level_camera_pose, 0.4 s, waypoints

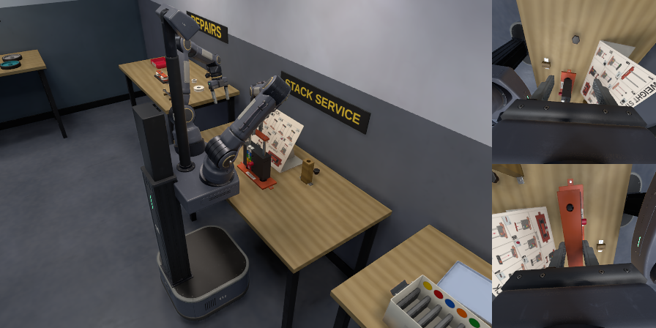R 55 889 1545, -1 100 1, -83 0 -55, 31. L -146 851 1853, 19 95 -23, 78 0 62, 76. Base. Camera 1897, 0 58 81, 100 0 0
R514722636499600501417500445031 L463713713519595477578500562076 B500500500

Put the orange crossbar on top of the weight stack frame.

R514726636499600501417500445022 L463713713519595477578499562076
